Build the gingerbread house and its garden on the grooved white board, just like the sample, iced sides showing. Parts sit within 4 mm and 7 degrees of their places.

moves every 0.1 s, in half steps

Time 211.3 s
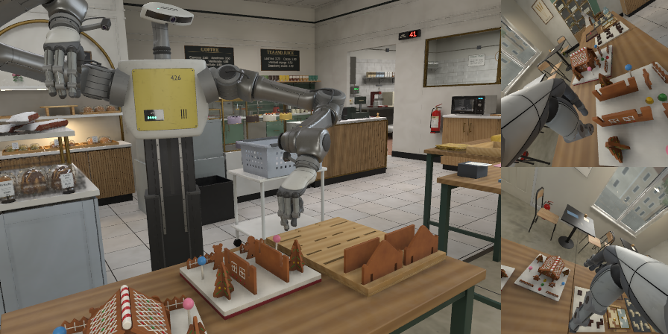C511 R402495456500600500523500403104t509490633i525612635m507613635r489613631e313461501 L526583481499600497554503584009t516467634i517431636m507453580r489457571e569509583

L618484526500450500500
L618486526500448500500
L618488526498448499500
L618490526498448499500
L620492527498450499500
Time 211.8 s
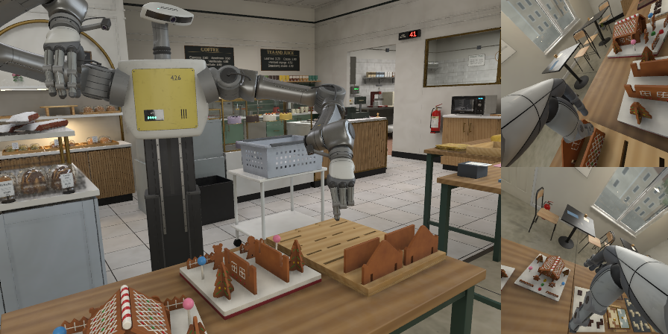C511 R402495456500600500523500403104t509490633i525612635m507613635r489613631e313461501 L558580488500600496509504599009t516467634i517431636m507453580r489457571e572506600

L620492527498450499500
L618496526498448499500e501502521
L618498526499448497500
L618500526499450497500
L618506526501454498500
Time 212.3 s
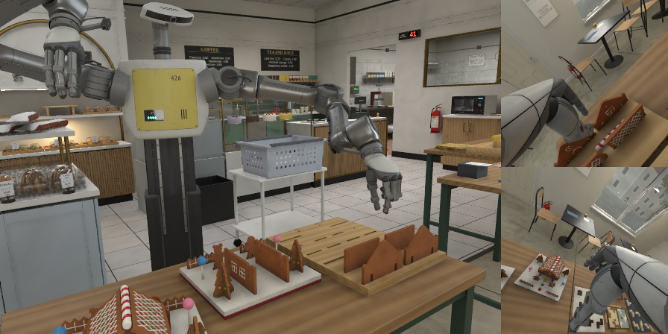C511 R402495456500600500523500403104t509490633i525612635m507613635r489613631e313461501 L590579495501600495464505593009t516467634i517431636m507453580r489457571e573505607

L616512526501462498500
L611520523499470497500
L591528518499480497500
L564532514501490498500
L534532507501496498500
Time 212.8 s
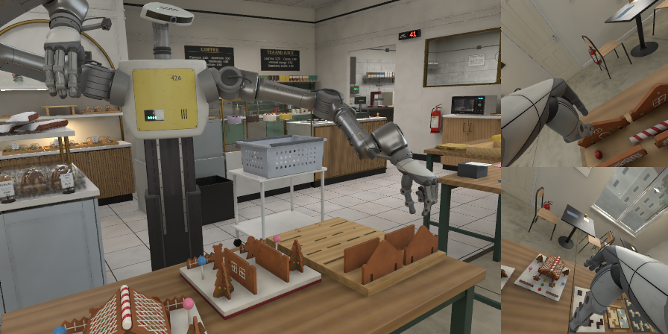C511 R403495456500600500523500403104t509490633i525612635m507613635r489613631e313461501 L617585500502600496442505582009t516467634i517431636m507453580r489457571e572510604

L513528501
L500520500
L496510500
L497504501
hold
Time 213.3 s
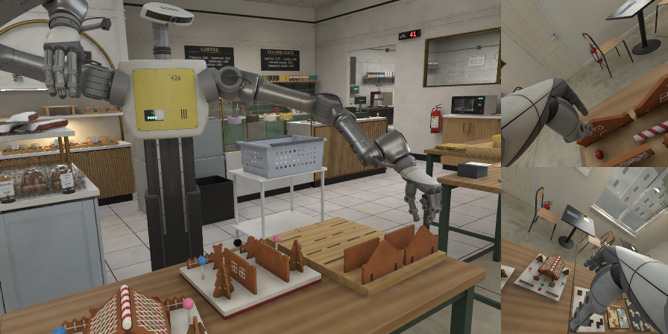C511 R402495456500600500523500403104t509490633i525612635m507613635r489613631e313461501 L619590500503600496442505581009t516467634i517431636m507453580r489457571e571514602

hold
hold
hold
L496496503
L495496502
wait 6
L496504503
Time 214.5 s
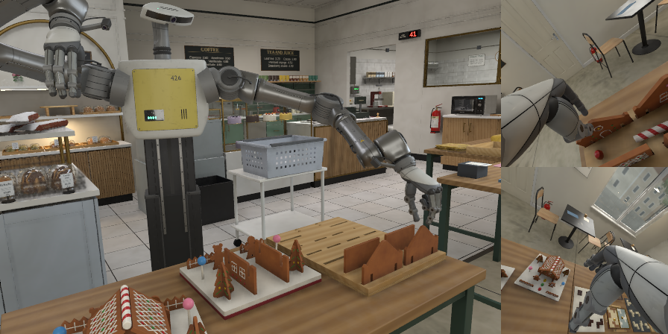C511 R402495456500600500523500403104t509490633i525612635m507613635r489613631e313461501 L619590500503600496442505581009t516467634i517431636m507453580r489457571e571514602

L496514503498500499500
L497524501
L498528499
L498528499
L497524501
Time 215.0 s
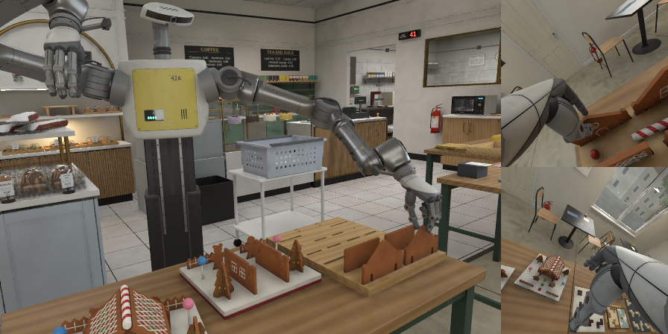C511 R402495456500600500523500403104t509490633i525612635m507613635r489613631e313461501 L619597500503600495442506581009t516467634i517431636m507453580r489457571e569519601

L497518501
L499510502t500499500i500502500
Lt501496500i500506500
hold
Lt500496501i500506500
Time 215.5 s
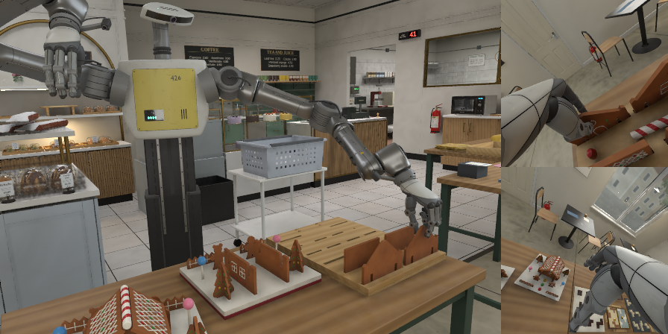C511 R402495456500600500523500403104t509490633i525612635m507613635r489613631e313461501 L619600500503600495442506581004t516464634i517436636m507453580r489457571e568521600

Lt501497501i501506500
Lt501496500i501506500
Lt501494500i501506500
Lt501495498i501505498
Lt501491497i501509496m500500497r500499498
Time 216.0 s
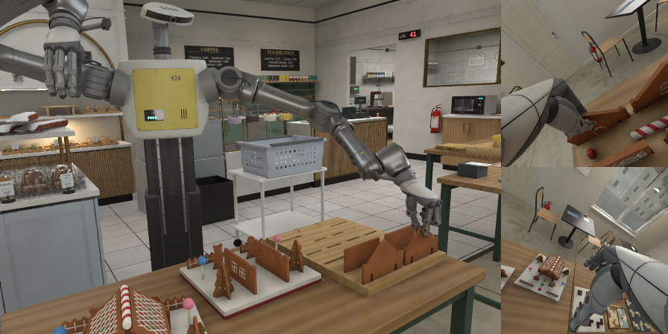C511 R402495456500600500523500403104t509490633i525612635m507613635r489613631e313461501 L619600500503600495442506581000t516462635i518441636m507453580r489457571e568521600

Lt502485494i502513494r500500497
Lt502483494i502510495m500500496r500500497
Lt502483495m500500497r500500497
Lt501486496i502512495m500500497r500500497
Lt501488496i502514495m500500497r500500497
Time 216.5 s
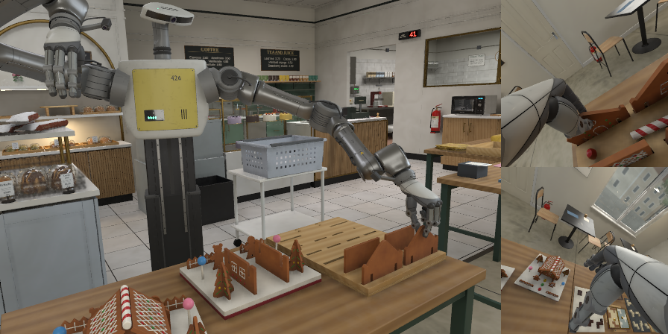C511 R403495456500600500523500403104t509490633i525612635m507613635r489613631e313461501 L619600500503600495442506581000t517459634i518441636m507453575r489456567e568521600

Lt501488496m500500497r500499497
Lt501488496m500500497r500499497
L497486501t501488496m500500497r500499497
L497474501t501488496m500500497r500499497
L496456503t501487496m500500497e512468503
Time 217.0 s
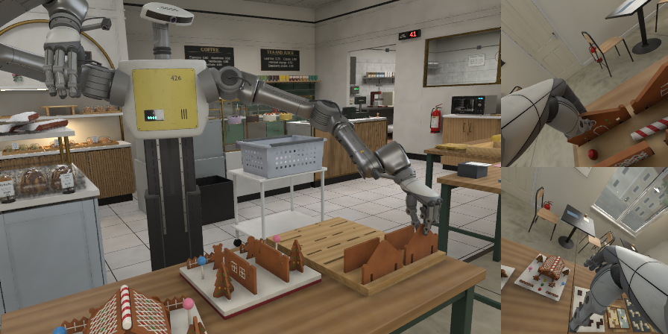C511 R403495456500600500523500403104t509490633i525612635m507613635r489613631e313461501 L619598500503600495442506581000t517460634i517441636m507452570r489455562e569519600

L496438503t501487496m500499497r500499498
L492412503t501487496r500499499
L479394501t501487496
L445404499t501487496
L407426496t501487496
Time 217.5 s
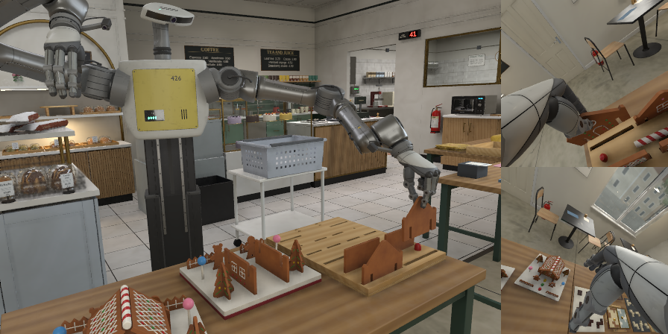C511 R403495456500600500523500403104t509490633i525612635m507613635r489613631e313461501 L616578500504600495442507581000t517460634i517441636m507451568r489454560e573505606

L384448494t501487496
L377462493t501487496
L374472492t501487496
L372478491t501487496e498510486
L371482493t501487496e497516479
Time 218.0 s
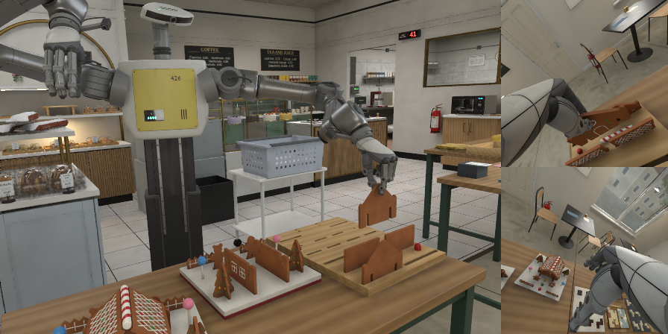C511 R402495456500600500523501403104t509490633i525612635m507613635r489613631e313461501 L582567497504600495442507581000t517460634i517441636m507451568r489454560e573503609

L369484492502502501500t501487496
L369488492t501487496
L369488492t501487496
L369490492t501487496
L369494492t501487496e477552432
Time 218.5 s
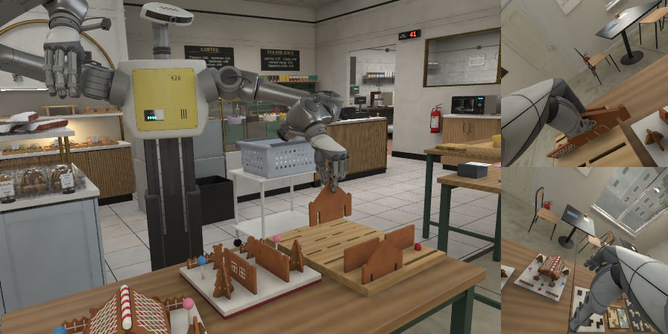C511 R402495456500600500523500403104t509490633i525612635m507613635r489613631e313461501 L549564495504600495442506581000t517460635i517441636m507451568r489454560e571513599

L372496491t501487496e471552425
L372496491t501487496e463556419
L372500491t501487496e454560414
L372504491t501487496e446562413
L374512492501502503500t501487496e437558413
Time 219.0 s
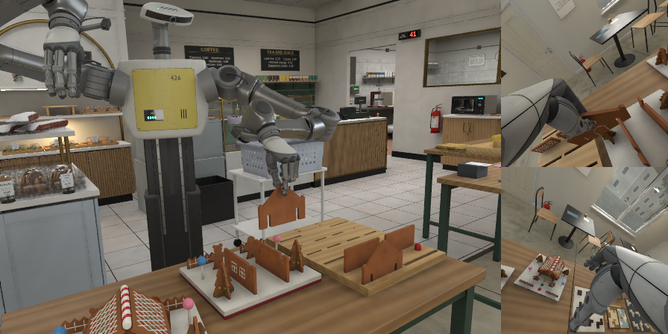C511 R402495456500600500523500403104t509490633i525612635m507613635r489613631e313461501 L515564492504600495442506582000t517460635i517441636m507451568r489454560e560528579

L377518493t501487496e432556419
L399526495t501487496e437548437
L427534497t501487496e449538458
L461534499t501487496
L483530503t501487496
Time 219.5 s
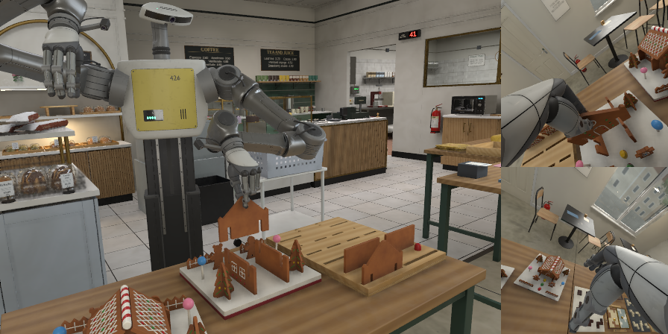C511 R402495456500600500523500403104t509490633i525612635m507613635r489613631e313461501 L492571490503600496443505582000t517460635i517441636m507451568r489454560e546540565

L498522504t501487496
L501512503t501487496
L501504503t501487496
L499500502t501487496
Lt501487496
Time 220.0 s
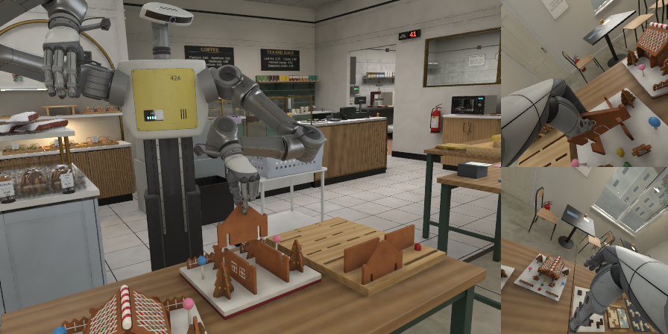C511 R402495456500600500523500403104t509490633i525612635m507613635r489613631e313461501 L491575490503600496443505582000t517460635i517441636m507451568r489454560e545541566

Lt501487496
Lt501487496
Lt501487496
L503498504t501487496
L505500504t501487496
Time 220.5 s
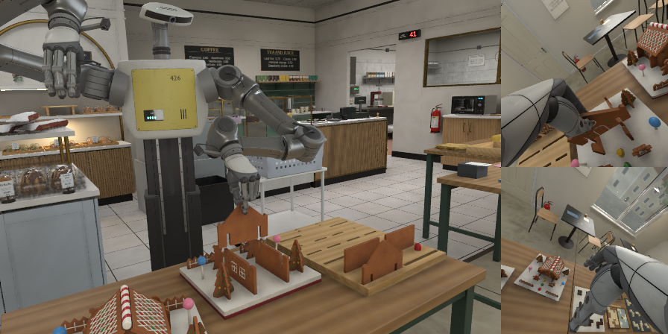C511 R402495456500600500523500403104t509490633i525612635m507613635r489613631e313461501 L492575490503600496443505582000t517460635i517441636m507451568r489454560e545541566

Lt500487496
Lt500487496
Lt500487496
Lt500487496
Lt500487496
Lt500487496
Lt500487496
Lt500487496
Lt500487496
Lt500487496
Lt500487495
L500500500t500487495
L503504499504502500500t500487496
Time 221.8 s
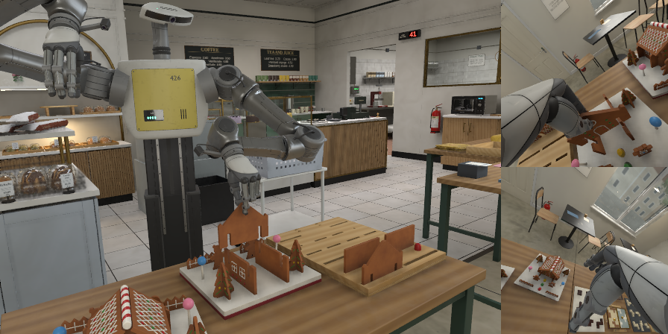C511 R402495456500600500523500403104t509490633i525612635m507613635r489613631e313461501 L492575490503600496443505582000t517460634i517441636m507451568r489454560e546541566

L503508499t500487496
L502508501t500487496
L501510503t500487496
L501512503t500487496
L499516502t500487496
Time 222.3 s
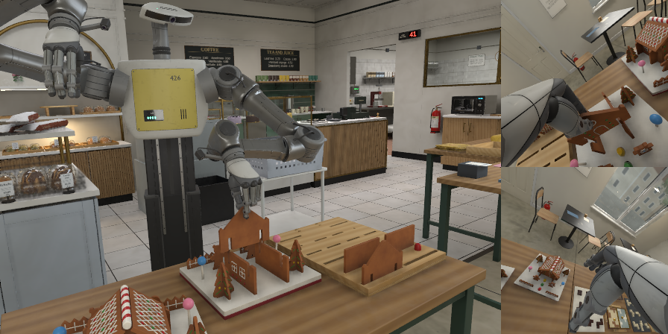C511 R402495456500600500523500403104t509490633i525612635m507613635r489613631e313461501 L492579490503600498444504583000t517460635i518441636m507451568r489454560e546542567

L498522504t500487496
L499526502t500487496
L501526503t500487496e498504504
L501524503t500487496
L501522503t500487496
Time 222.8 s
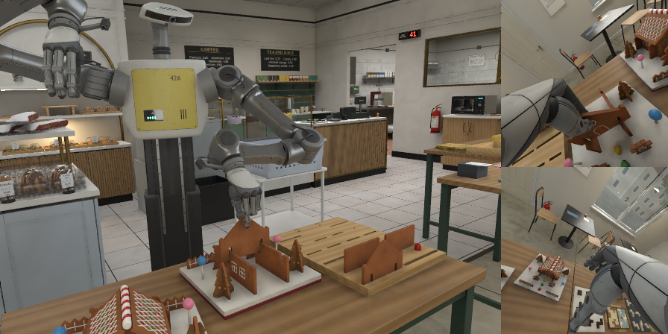C511 R402495456500600500523500403104t509490633i525612635m507613635r489613631e313461501 L492585490503600498444503583000t517460635i518441636m507451568r489454560e545544569

L499520502t500487496
L499520502t500487496
L499524502t500487496
L501526503t500487496
L501524503t500487496
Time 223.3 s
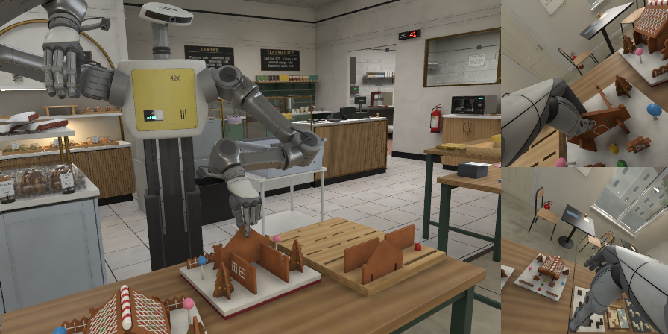C511 R402495456500600500523500403104t509490633i525612635m507613635r489613631e313461501 L492592490503600498444503583000t517460635i518441636m507451568r489454560e544547570

L501520503t500487496
L499514502t500487496
L499508502t500487496
L499504502t500487496
Lt500487496
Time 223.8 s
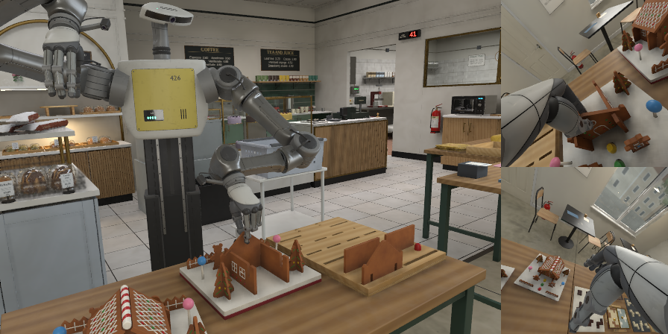C511 R402495456500600500523500403104t509490633i525612635m507613635r489613631e313461501 L492596490503600498444503583000t517460635i518441636m507451568r489454560e543548572

Lt500487496
Lt500487496
Lt500487496
L501500503t500493498i501508498
Lt500499500i500501500
Lt500501500i500499500
hold
Lt500501499i500499499
Lt500501500
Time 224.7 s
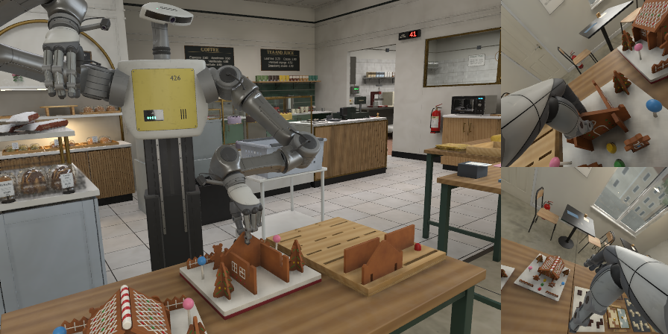C511 R402495456500600500523500403104t509490633i525612635m507613635r489613631e313461501 L492596490503600498444504583001t516462634i517439636m507451568r489454560e543548572

Lt499504500i499495500
Lt499507500i499491500m500501505r500502505
Lt499505500i499493500r500503507
Lt500502500m500501508r500502508
Lm500500505r500501506
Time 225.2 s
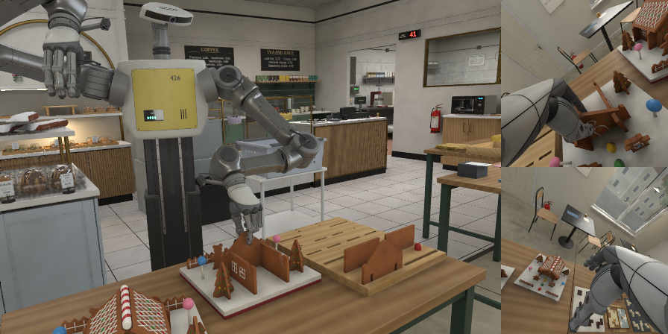C511 R402495456500600500523500403104t509490633i525612635m507613635r489613631e313461501 L492596490503600498444504583010t515468635i516431636m507453575r489457568e543548572

Lm500499504r500500504
L499492502m500500502e503492493
L499484502m499500502
L501470503m499500502
L500454504m500500502
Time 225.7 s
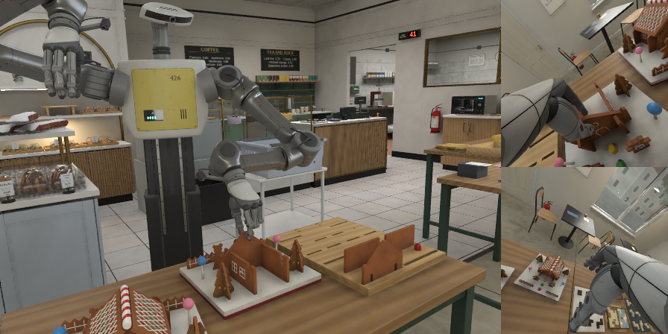C511 R402495456500600500523500403104t509490633i525612635m507613635r489613631e313461501 L492592490503600498444504583010t515468635i516431636m506453578r489457571e544547571

L513440501m500500502
L541428497e533456496
L572432492e550442510
L601450488e557440529
L615468485e556444542
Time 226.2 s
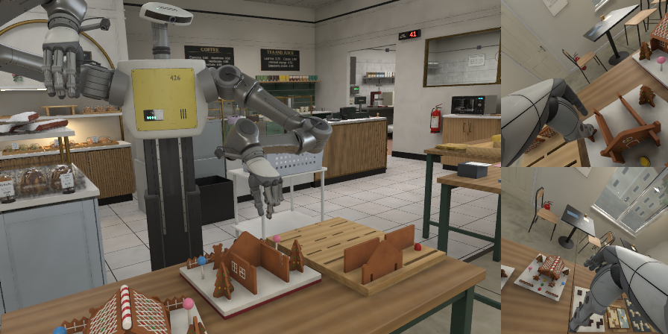C511 R402495456500600500523500403104t509490633i525612635m507613635r489613631e313461501 L509577487503600498444503583010t515468635i516431636m507453580r489457571e554535573

L621480486e551446546
L620486485498498499500e543450545
L620492485e536454541
L620496483498498499500e530458536
L620500483e523466531
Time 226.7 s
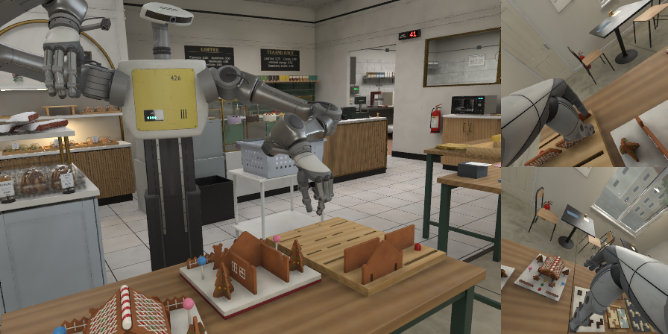C511 R402495456500600500523500403104t509490633i525612635m507613635r489613631e313461501 L542575483503600498443504582010t515468635i516431636m507453580r489457571e565522585

L620506483496498498500e516474523
L620510485
L618518484
L613526485
L600534485
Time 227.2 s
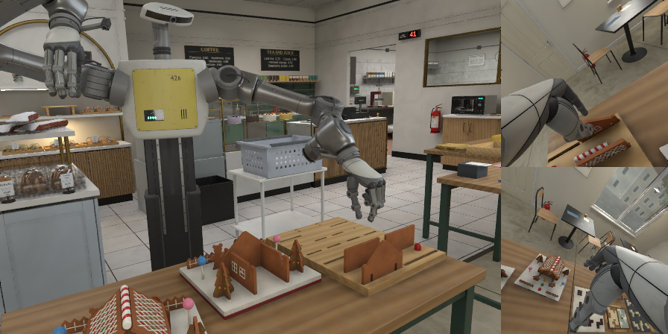C511 R402495456500600500523500403104t509490633i525612635m507613635r489613631e313461501 L574580478503600497442504582010t515468635i516431636m507453580r489457571e568517589

L574542488496498498500
L545542494
L519536498
L504526500
L497518501
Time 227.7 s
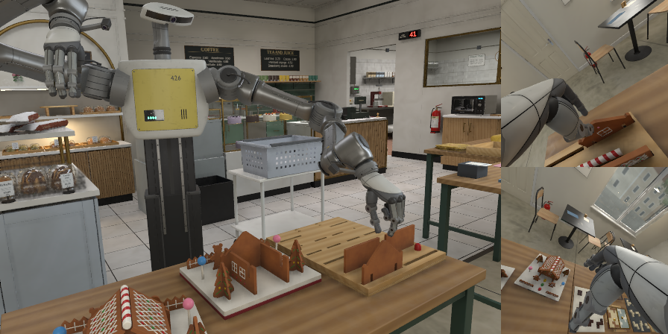C511 R402495456500600500523500403104t509490633i525612635m507613635r489613631e313461501 L583589477503600495442505581010t515468635i516431636m507453580r489457571e566521588

L496510500
Le498498490
hold
L498496504500500500500
hold
hold
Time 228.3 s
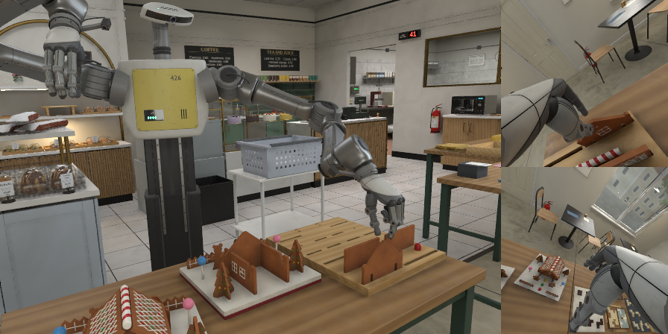C511 R402495456500600500523500403104t509490633i525612635m507613635r489613631e313461501 L583590477503600495442506581010t515468635i516431636m507453580r489457571e566521587

L497498501
hold
L496498500
hold
L496496500
L497496501
hold
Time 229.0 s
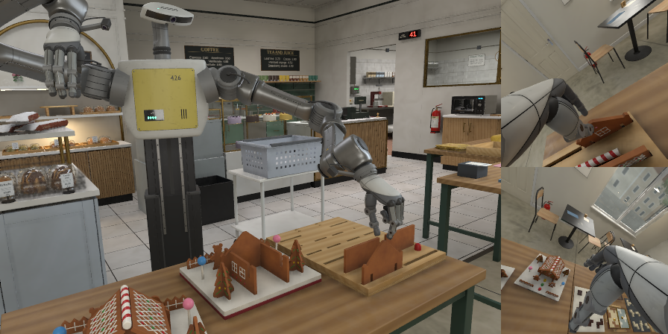C511 R402495456500600500523500403104t509490633i525612635m507613635r489613631e313461501 L582590476503600495442506581010t515468635i516431636m507453580r489457571e566521587

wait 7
L498496504
hold
hold
hold
L499506502
L499516502
